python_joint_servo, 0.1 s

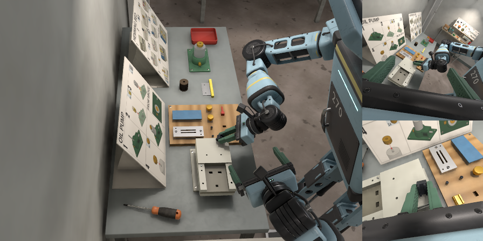R joints 72 27 -93 121 9 -101 -81, 441 -97 90, 75 -13 -65, -17 -99 1, 19. L joints 55 52 -9 108 -60 79 -20, 434 236 405, 15 -93 -32, -93 -25 27, 110. Torso joints 497. Base. Camera 667 791 1193, -5 -66 -75, -100 5 3
right.servo_j([1.257, 0.475, -1.630, 2.118, 0.163, -1.766, -1.406])
right.gripper.move(0.019)
left.servo_j([0.960, 0.911, -0.159, 1.885, -1.044, 1.373, -0.344])
left.gripper.move(0.110)
torso.move(0.497)
base.move(0.000, 0.000, 0.000)

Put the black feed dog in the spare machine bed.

right.servo_j([1.269, 0.476, -1.617, 2.135, 0.181, -1.783, -1.413])
right.gripper.move(0.000)
